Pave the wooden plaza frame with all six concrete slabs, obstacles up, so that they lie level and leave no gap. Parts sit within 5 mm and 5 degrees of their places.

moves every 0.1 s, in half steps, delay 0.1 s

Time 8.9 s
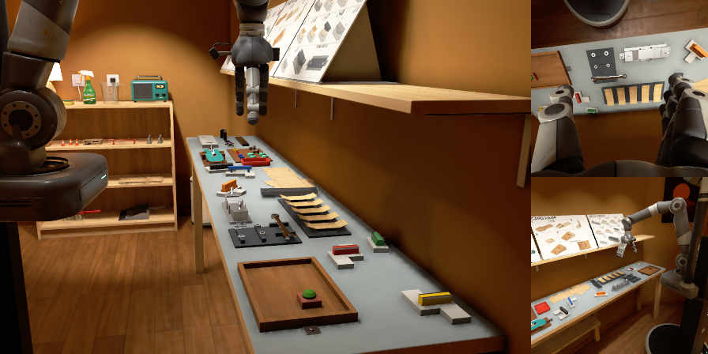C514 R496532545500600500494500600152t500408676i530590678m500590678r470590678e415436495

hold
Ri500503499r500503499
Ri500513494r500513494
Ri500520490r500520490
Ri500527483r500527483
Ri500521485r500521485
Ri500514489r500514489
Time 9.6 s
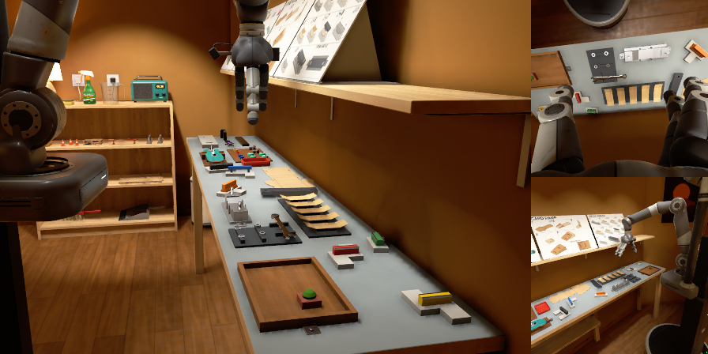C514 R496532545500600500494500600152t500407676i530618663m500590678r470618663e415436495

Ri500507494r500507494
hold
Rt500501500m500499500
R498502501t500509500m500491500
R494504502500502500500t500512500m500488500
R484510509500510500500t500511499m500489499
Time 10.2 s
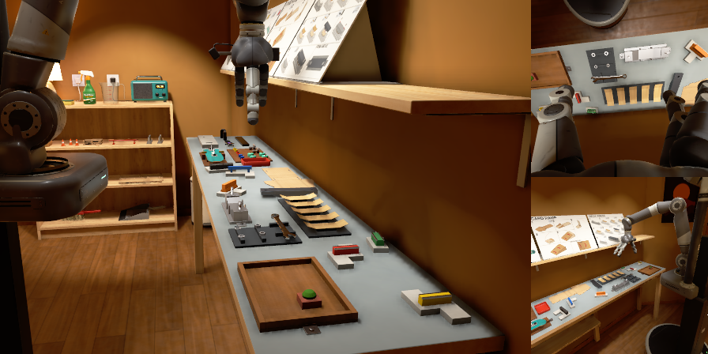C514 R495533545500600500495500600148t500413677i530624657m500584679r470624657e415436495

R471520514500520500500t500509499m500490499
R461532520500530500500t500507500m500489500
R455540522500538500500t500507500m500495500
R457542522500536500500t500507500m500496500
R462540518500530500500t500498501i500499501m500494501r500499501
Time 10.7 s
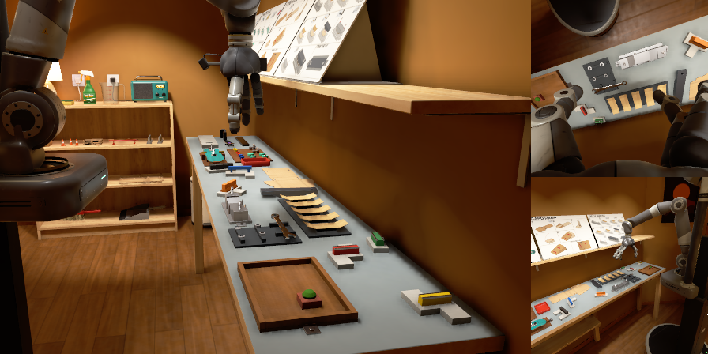C514 R486541550500600500521500598120t500426676i530624657m500569678r470624657e412436496

R472532511500520500500t500506502i500495505m500480501r500495505
R483518507502508499500t500502499i500501500m500500499r500501500
R494506502502502499500t500504499m500505499
R498502501i500502498r500502498
Rm500504500
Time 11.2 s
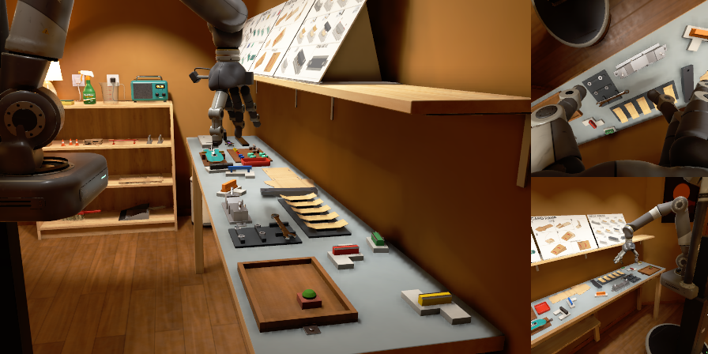C514 R481547552500600500533500594112t500430676i530624658m500565678r470624658e411435496

Ri500502498r500502498
hold
B500500498
B500500492
B500500483
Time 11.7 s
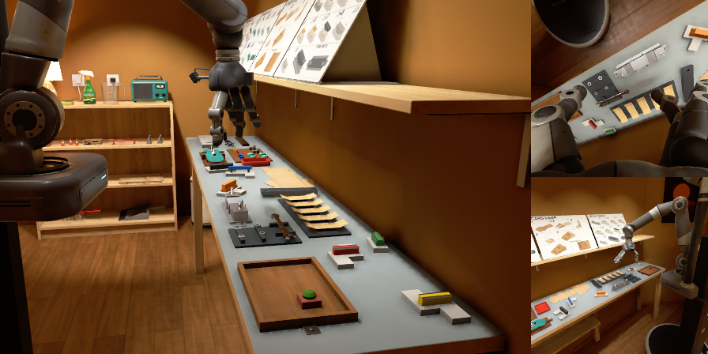C514 R481547552500600500534500594113t500431676i530623659m500567678r470623659e411435496

B500500474
R501500497 B500500466
B500500459
R501498497 B500500452
B500500446
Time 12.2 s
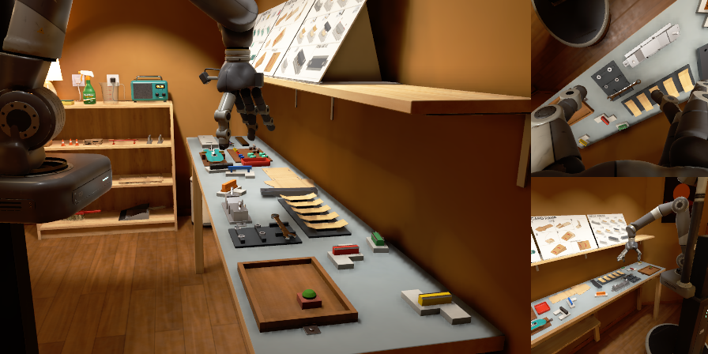C514 R489547538500600500544500590113t500431676i530623659m500567678r470623659e412435492

B500500440
B500500435
B500500430
R499500498 B500500427
R499500498500502500500 B500500424
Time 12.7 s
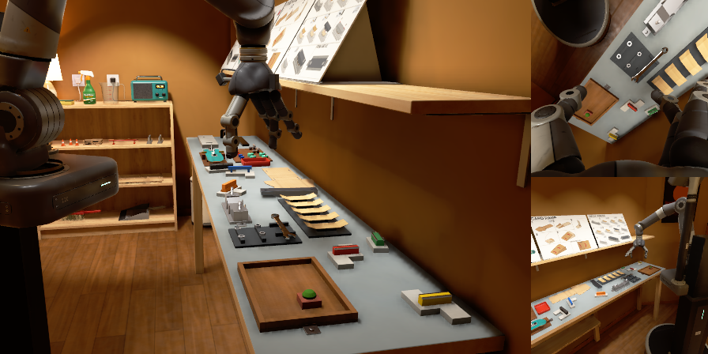C514 R499547504500600500567500574113t500431676i530623659m500567678r470623659e412435480

B500500421
B500500420
B500500420
R500500500 B500500420
B500500421
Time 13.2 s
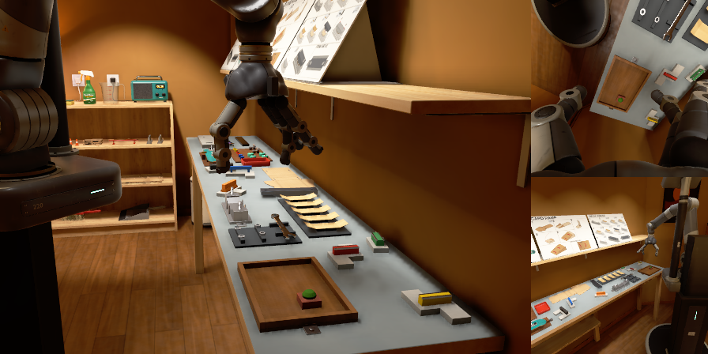C514 R499547465500600500587500549113t500431676i530623659m500567678r470623659e409435469

B500500423
B500500426
B500500430
B500500435
B500500441
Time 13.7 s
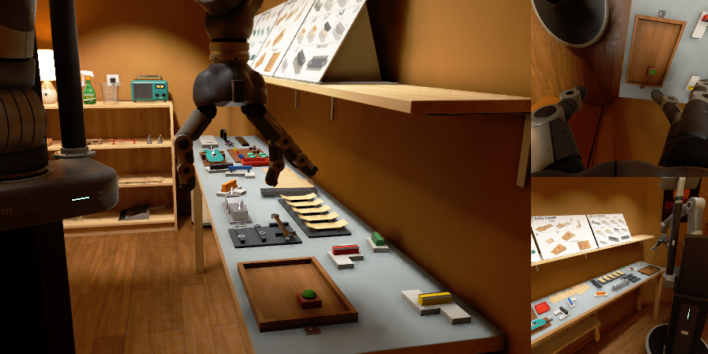C514 R488547431500600500597500523113t500431676i530623659m500567678r470623659e403435459

B500500447
B500500453
R501500502 B500500460
B500500468
B500500476
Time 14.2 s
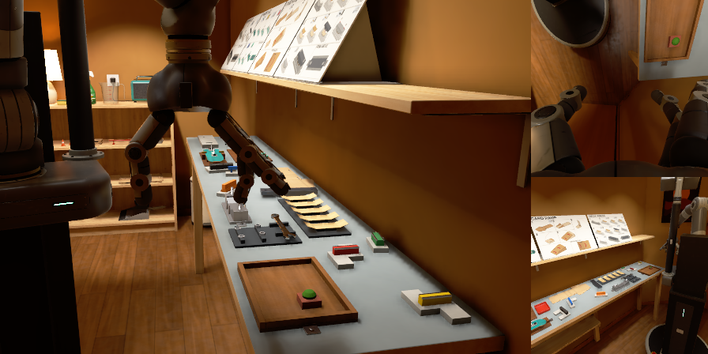C514 R478547413500600500600500507113t500430676i530623659m500567678r470623659e399435455

R501500502500498500500 B500500483
B500500492
B496500498
B485500501
B471500501
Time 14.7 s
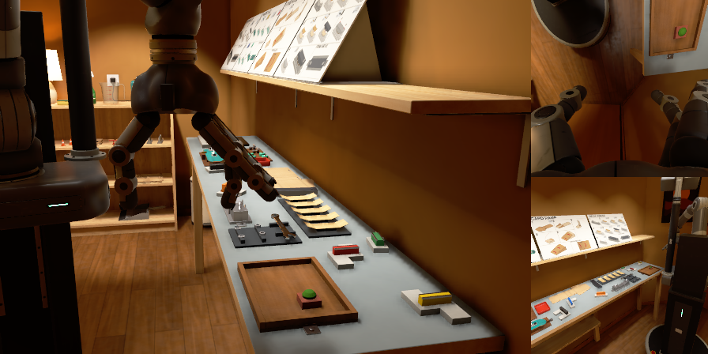C514 R475547411500600500600500503113t500430676i530623659m500567678r470623659e397436456

B458500501
B449500500
B444500500
B442500500
B444500500
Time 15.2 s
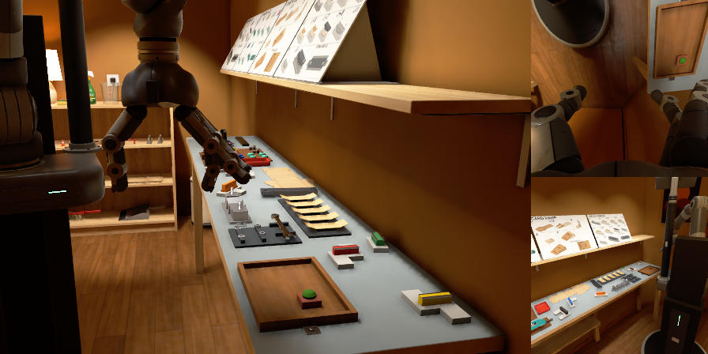C514 R463547437500600500600500504113t500430676i530623659m500567678r470623659e385436482

B449500500
B459500500
B471500500
B486500500
B496500503
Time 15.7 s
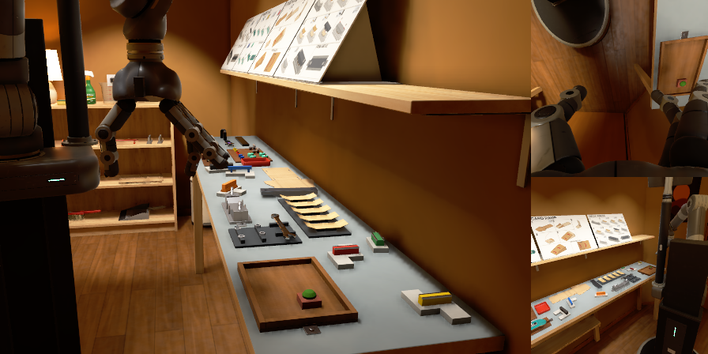C514 R454546455501600500600500504113t500430676i530623659m500567678r470623659e377435500

B501500509
B501500517
B500500526
R501500502 B500500534
B500500541
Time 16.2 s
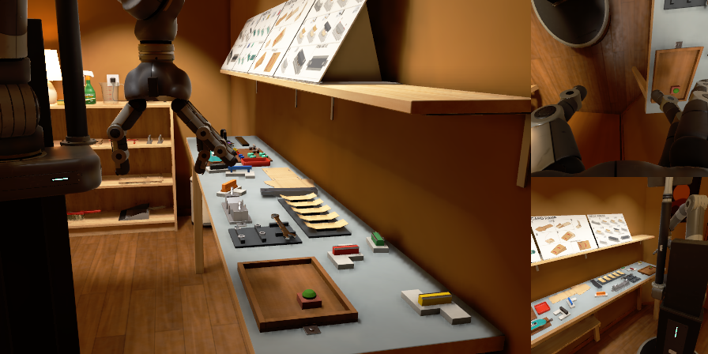C514 R459547461500600500600500510113t500430676i530623659m500567678r470623659e378435501

R501500502 B500500548
B500500554
B500500560
B500500566
B500500570
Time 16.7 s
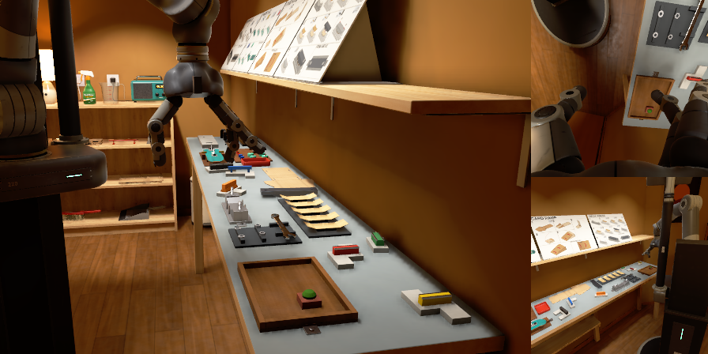C514 R472547488500600500595500533113t500430676i530623659m500567678r470623659e385435508

B500500574
R501500502 B500500577
B500500579
B500500581
B500500581
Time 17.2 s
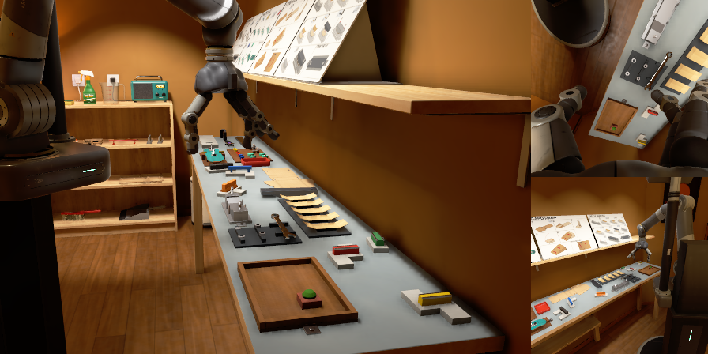C514 R480547526500600500581500559113t500430676i530623659m500567678r470623659e390436519

B500500580
B500500578
B500500576
B500500573
B500500569
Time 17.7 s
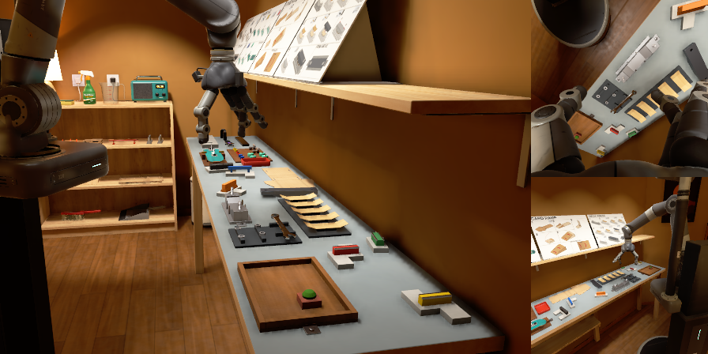C514 R476547560500600500562500579113t500430676i530623659m500567678r470623659e392436528

B500500564
B500500559
R501498497 B500500553
B500500546
B500500539
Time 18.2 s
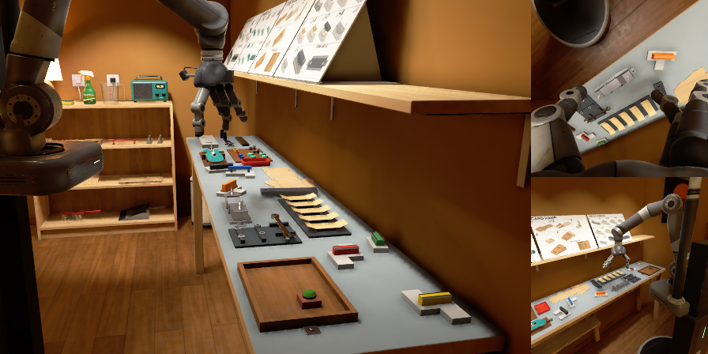C514 R465546590500600500540500592113t500430676i530623659m500567678r470623659e391436539

B500500531
B500500523
R501500497 B500500515
B500500507
hold
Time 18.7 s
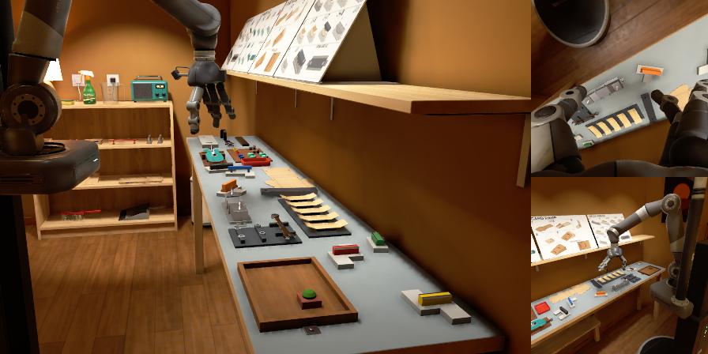C514 R460546598500600500533500594113t500430676i530623659m500567678r470623659e390435542

hold
R501502504
R503506514500502500500
R507514534502508499500
R512524556504516500500
R515532576509524501500
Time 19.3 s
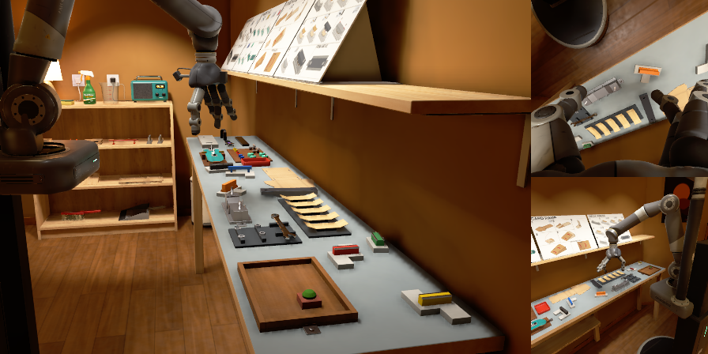C514 R461549603500600501537499593113t500430676i530623659m500567678r470623659e395437545

R518540588511532500500
R518542594513538499500
R519542596513540501500
R518542592516542502500
R519542589517542504500
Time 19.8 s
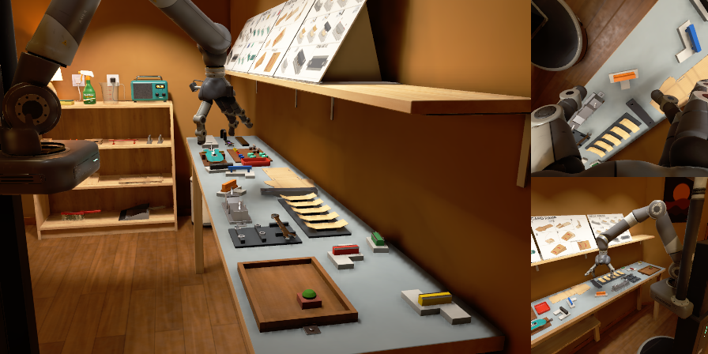C514 R466559626501600509563492577113t500430676i530623659m500567678r470623659e407444555

R518542588517544504500
R519544589515544505500
R519544589516542507500
R521544589516542509500
R521546591516540509500
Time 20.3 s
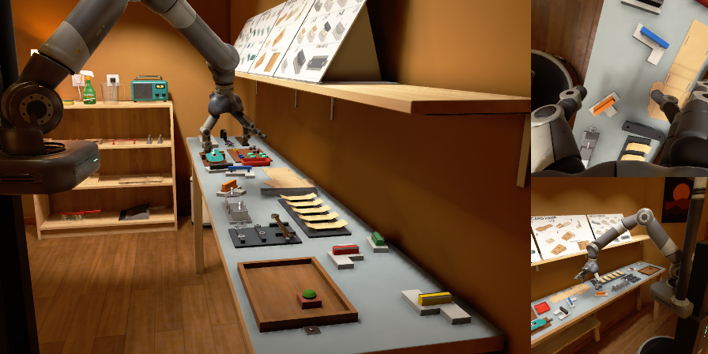C514 R471571651502598522589489544113t500430676i530623659m500567678r470623659e417454568

R520546593516538507500
R519546591514532507500
R521542584512526508500
R517536564509520505500
R512526545507512501500
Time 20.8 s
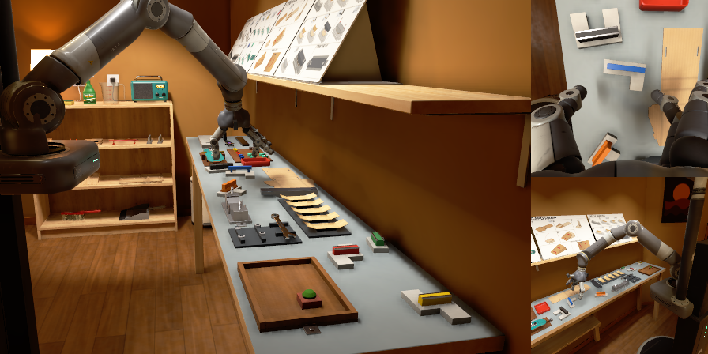C514 R478585677502595532599495509113t500430676i530623659m500567678r470623659e425473586

R507518527
R505516513502502499500
R502512506
R501506504
hold
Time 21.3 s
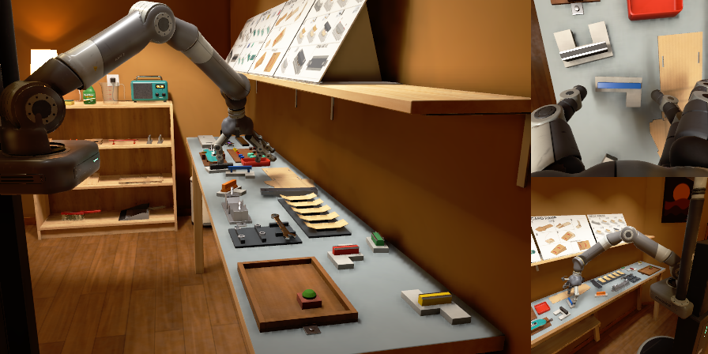C514 R479590683503594534600495505113t500430676i530623659m500567678r470623659e426478589

R502500499
hold
hold
R499508503t500504500i500502498m500496500r500502498
R500516504t500512500m500488500
R501524508m500488500
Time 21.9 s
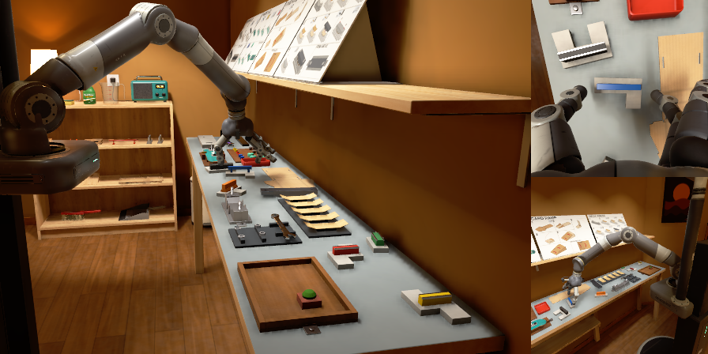C514 R479591684503594534600495505110t500432676i530622659m500565678r470622659e427478589

R500528511t500509500m500488500
R499526509t500505500m500488500
R500518506t500504500m500495500
R500510504t500506500m500501500
Rt500501500i500502498m500493500r500502498
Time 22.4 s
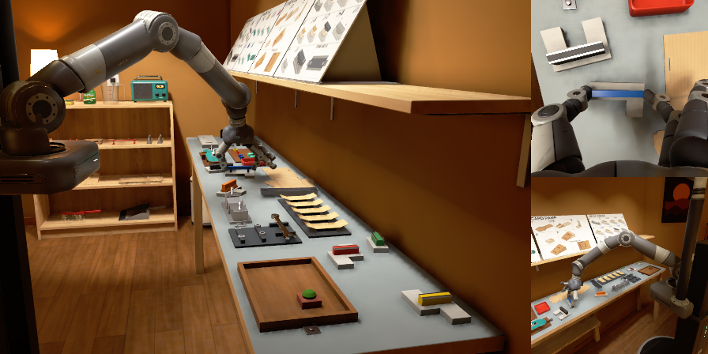C514 R480597686503594534600495505086t500442676i530622660m500551678r470622660e428483592

Rt500509500i500499501m500476497r500499501
Rt500518498i500495504m500462492r500495504
Rt500522498i500492506m500462491r500493506
Rt500527497i500492506m500460490r500492506
Ri500492506r500492506
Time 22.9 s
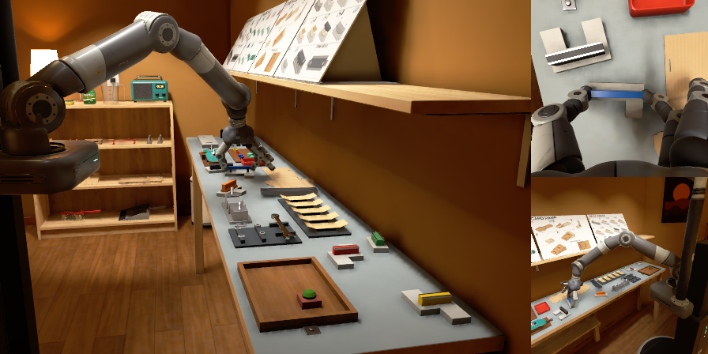C514 R480597686503594534600495505081t500443676i530614666m500547678r470615665e428484592

Ri500492505r500493505
Ri500493504r500494504
hold
Ri500494503
Ri500493504r500498501
hold
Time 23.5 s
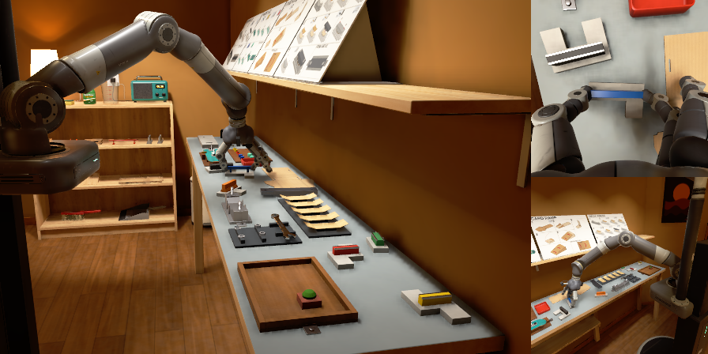C514 R480597686503594534600495505081t500443676i530603672m500547678r470606671e428484592

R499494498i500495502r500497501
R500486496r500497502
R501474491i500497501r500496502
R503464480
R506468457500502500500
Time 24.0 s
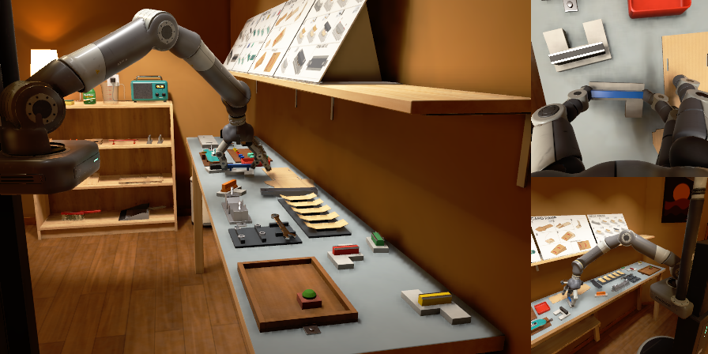C514 R480594685503594534600495505081t500443676i530596676m500547678r470601674e427480590

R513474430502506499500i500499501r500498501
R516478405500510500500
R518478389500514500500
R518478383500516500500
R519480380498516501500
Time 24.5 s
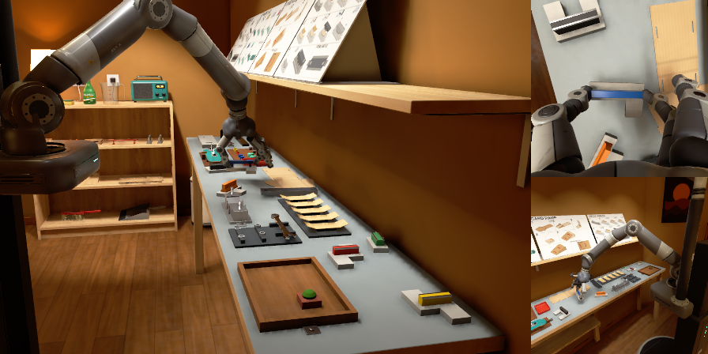C514 R483587664506593535600494498081t500443676i530595677m500547678r470599675e426467577

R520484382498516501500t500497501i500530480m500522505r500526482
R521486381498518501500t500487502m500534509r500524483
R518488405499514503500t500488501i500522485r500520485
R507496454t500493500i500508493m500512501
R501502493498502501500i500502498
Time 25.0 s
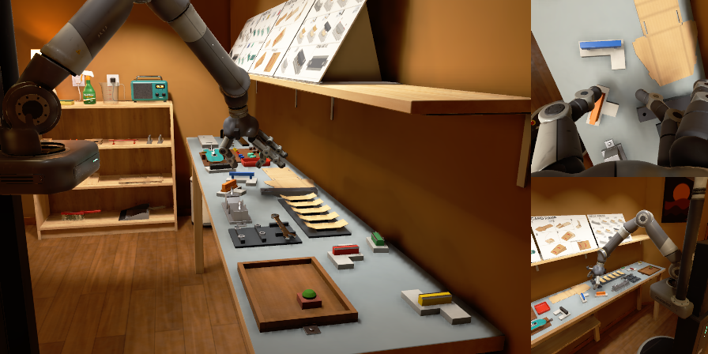C514 R488583632511593534598495482065t500455676i530624658m500543678r470623658e423455559

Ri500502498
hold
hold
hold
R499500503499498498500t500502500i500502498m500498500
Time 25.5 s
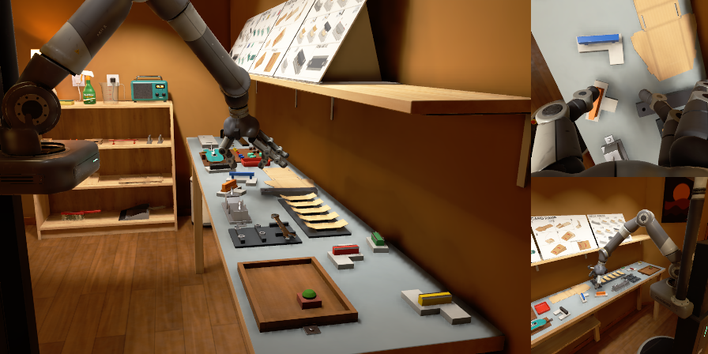C514 R488583632512594533598495481069t500453676i530623659m500545678r470625657e423455560

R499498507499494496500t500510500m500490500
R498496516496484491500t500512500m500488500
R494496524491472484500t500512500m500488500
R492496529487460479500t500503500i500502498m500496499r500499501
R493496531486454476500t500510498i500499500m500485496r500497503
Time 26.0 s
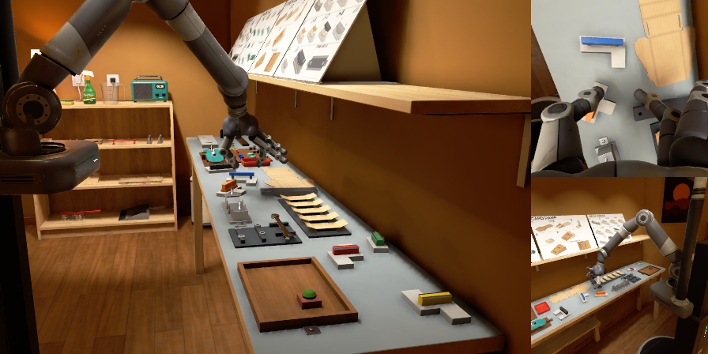C514 R488582636515594531599485498046t500464676i530622659m500533678r470625657e421455563

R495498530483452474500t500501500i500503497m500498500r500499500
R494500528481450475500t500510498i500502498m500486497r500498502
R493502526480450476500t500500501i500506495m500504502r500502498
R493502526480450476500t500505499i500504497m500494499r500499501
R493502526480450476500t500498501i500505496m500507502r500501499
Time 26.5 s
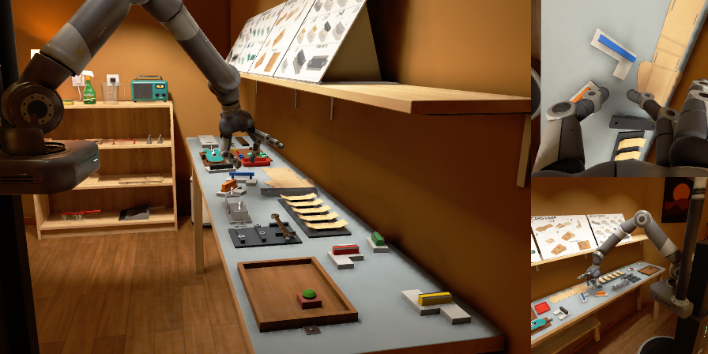C514 R486582644524594524582467548031t500470675i530621660m500524677r470624658e417456571

R493504526478450477500r500503497
R493506526476452477500
R493506526474452478500i500502498
R494506528475450480500i500502498
R494508528473452481500
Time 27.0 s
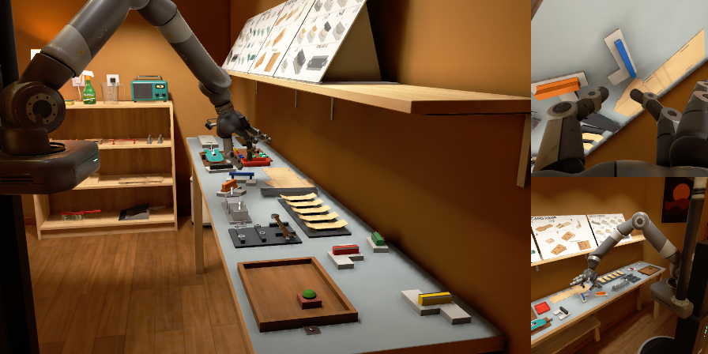C514 R485584651534592516541470586037t500469676i530623659m500529678r470622659e413459580

R492512529474456483500
R494512533476460484500i500503497
R497512525480468489500
R499512520488480492500
R503516512494490496500
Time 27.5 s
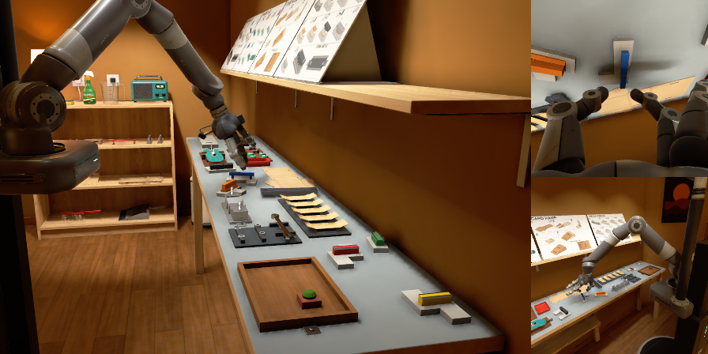C514 R484587659542590510502487599037t500469676i530622659m500529678r470622659e411464588

R507514506
R504512500
R502508499
hold
hold
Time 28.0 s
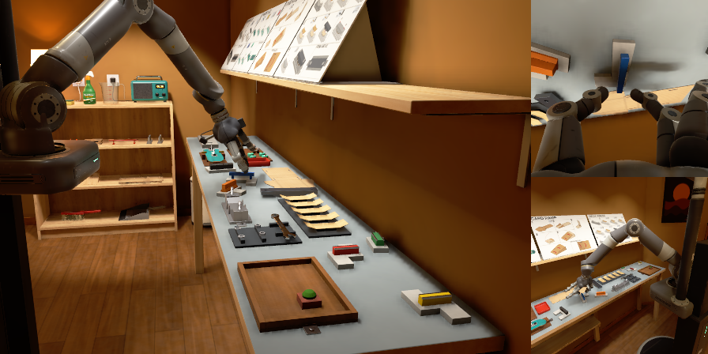C514 R485590660543590510499489599037t500469676i530622659m500529678r470622659e412466590

R502498499
hold
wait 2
R503506501t500504500i500502498m500495500r500503498
R508516503
R512524504t500504500
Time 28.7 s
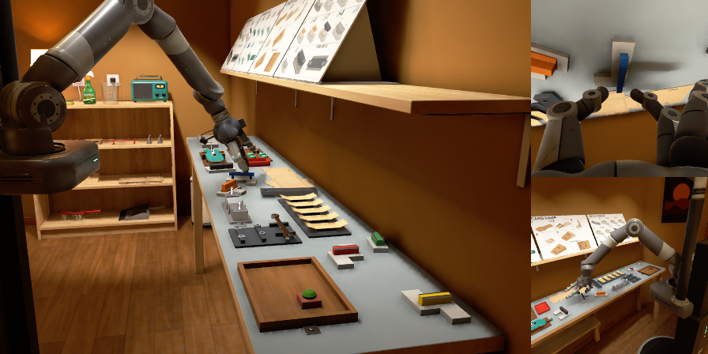C514 R485591660543590510499489599033t500470676i530622660m500527678r470623658e413467590

R514526503t500504500m500495500
R512522502t500504500
R509516501t500504500m500495500
R504508500t500504500m500495500
R503502501t500504500m500495500
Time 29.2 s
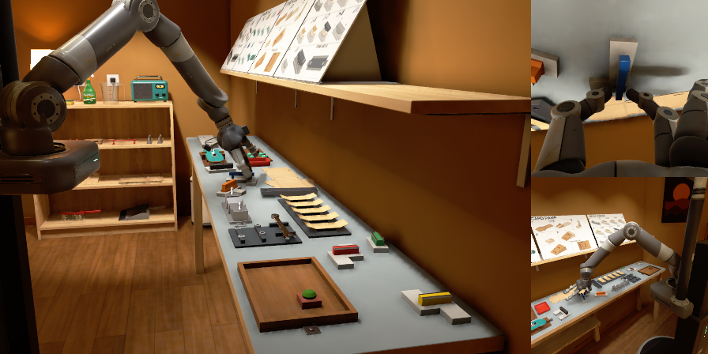C514 R488597661542590510500489599021t500476675i530621660m500520678r470625657e415471593

R500500500t500504500m500495500
Rt500504500m500495500
Rt500504500m500495500
Rt500504500m500495500
Rt500499500m500499499
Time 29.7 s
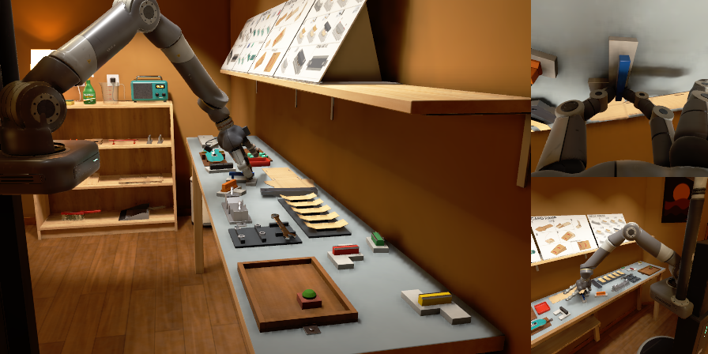C514 R489597661543590510499489599009t500482676i530621660m500514679r470625657e415471593

Rt500507497i500502499m500487494r500497503
Rt500516493i500498502m500474487r500493506
Rt500523489i500494505m500466481r500493506
Rt500522490i500492506m500468482r500492506
Ri500492506m500468482r500492506
Ri500492506r500492506
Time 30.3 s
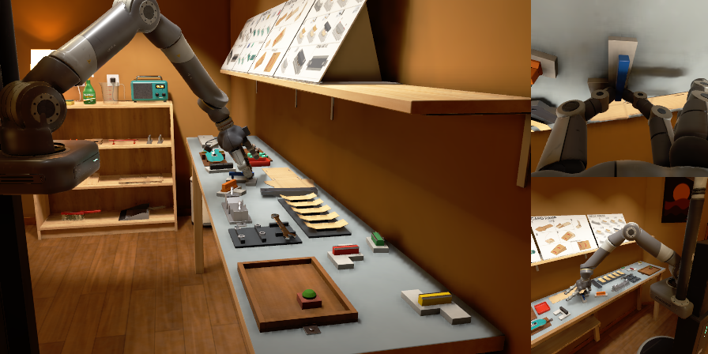C514 R489597661543590510500489599005t500483675i530615665m500512677r470616664e415471593

R499494498i500492505r500492505
R500486496r500492505
R502474488r500492505
R504464479501500502500i500495503r500492505
R509464458501504504500i500493504r500493504
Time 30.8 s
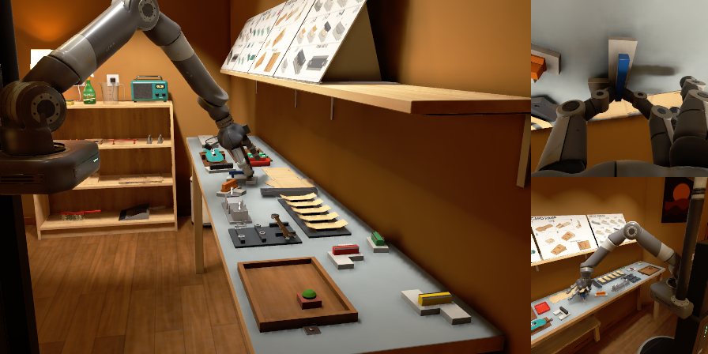C514 R489593659543590510500489599005t500483675i530606671m500512677r470604672e415467589

R514470434500506504500
R523476411500508504500
R527478394500512504500
R526480388498516505500
R524480387498516505500
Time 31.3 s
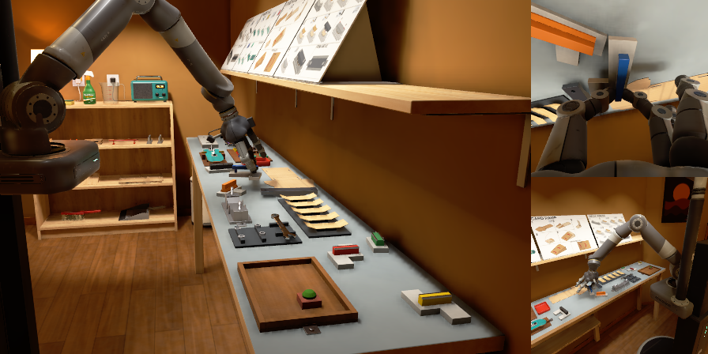C514 R494586637540591507508489599005t500483675i530599675m500512677r470598675e416457575

R524482387498518505500
R523484385500520504500
R524486387499520503500
R524486387496520501500
R522488388497522503500
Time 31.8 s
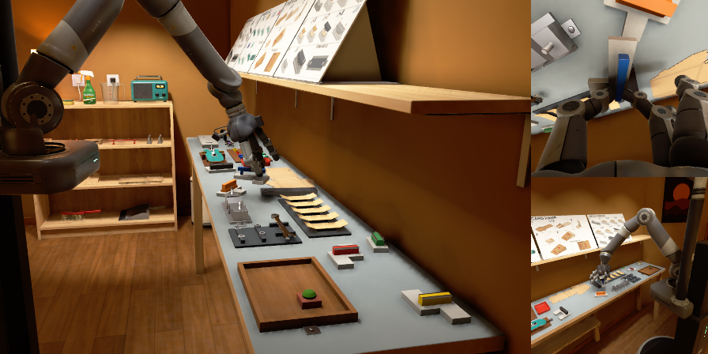C514 R500582605538593500526490596005t500483675i530599675m500512677r470598675e415450561

R521490386497522503500
R521490386496522501500
R519492387496524501500
R521492386497524499500
R521494386497524499500
